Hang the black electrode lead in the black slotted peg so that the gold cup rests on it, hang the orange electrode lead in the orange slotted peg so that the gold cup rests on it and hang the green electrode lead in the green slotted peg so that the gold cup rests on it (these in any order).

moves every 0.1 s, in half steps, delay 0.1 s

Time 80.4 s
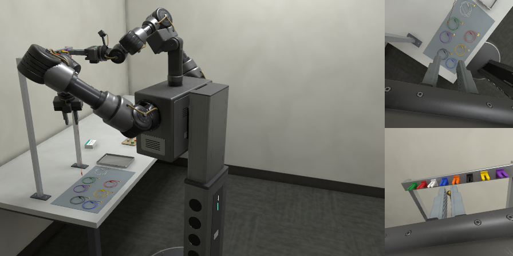C522 R368573648400500506506501600009e463542691 L374646615497596529599500512030e382564533

R494498502 L502506499500500500497
R486498503 L504514499500502500500
R473500507 L506528500498508501500
R463500511501498502500 L508540499496518501500
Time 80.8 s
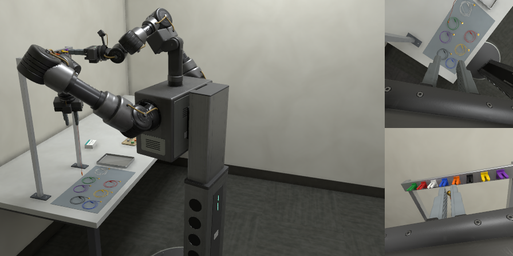C522 R367573649400500506506501600009e463543692 L375647614497596529599500512030e381565533

R454500514 L513556500492532501500e468530524
R452500514502498499500 L515566499488544502500e461538535
R460500512502498499500 L516578499484556501500
R469500509 L520588495480566505497
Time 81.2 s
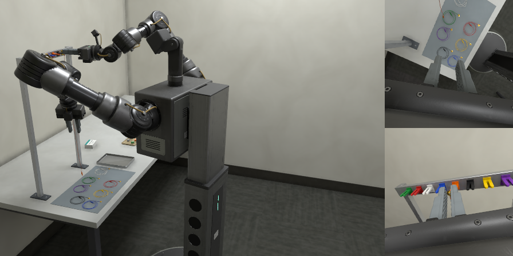C522 R359573651400500505505500600009e458546695 L377657614501597525600501492027e376570538

R479498507 L521598495481574507500
R481498507 L523604494482578508497
R483500506 L521610493484580508500e456568581
R482502504 L519610493486582509497
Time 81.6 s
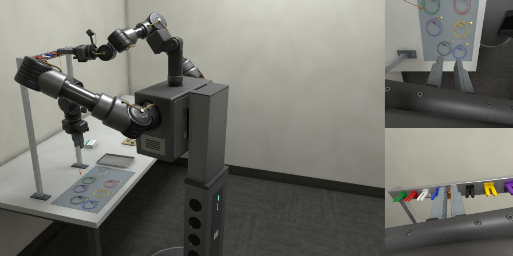C522 R353573653400500505505500600009e455549698 L381679613505600508581500441021e366581556

R486504503 L517612494491582510500
R488504502 L517610494495582510500e470588561
L517606494498580507500e471602540
L514598493499576504500
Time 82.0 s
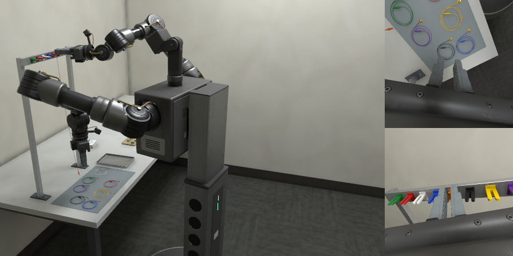C522 R350574653400500505505500600009e454551698 L385701612501600500537500407018e360598568

L510588492501566502500
L509576495501556502500
L506560498501542502500
L506548498501530502500
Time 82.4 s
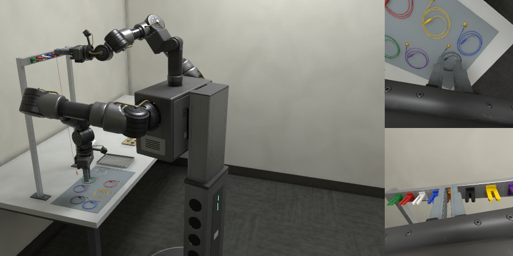C522 R350574653400500505505500600009e454551698 L386716611500600500499500400018e358610571

L504534499500516500500
R500500500 L504524499e498532494
Re502498499 L500512500500502500500e498520494
hold
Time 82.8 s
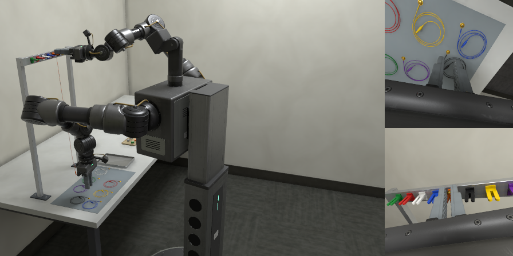C522 R350574653400500505505500600009e454551698 L387724611500600500484500401018e357618572

hold
hold
hold
hold
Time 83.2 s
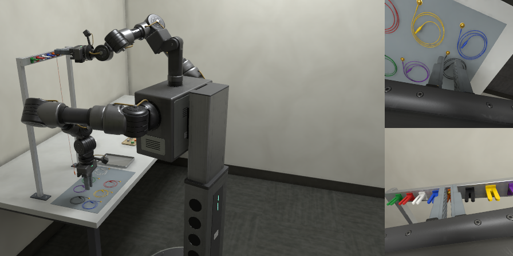C522 R350574653400500505505500600009e454550698 L387724611500600500484500401018e357619572

hold
hold
hold
hold
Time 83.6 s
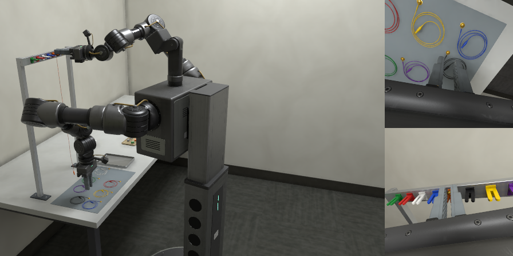C522 R350574653400500505505500600009e454550698 L387724611500600500484500401018e357619572

hold
hold
hold
hold
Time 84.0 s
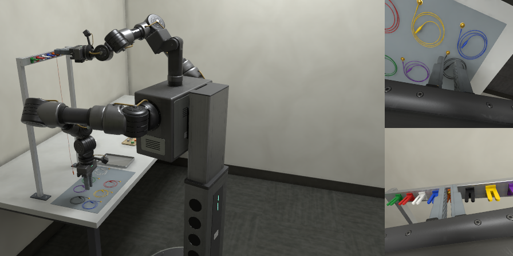C522 R350574653400500505505500600009e454550698 L387724611500600500484500401018e357619572

hold
hold
hold
hold
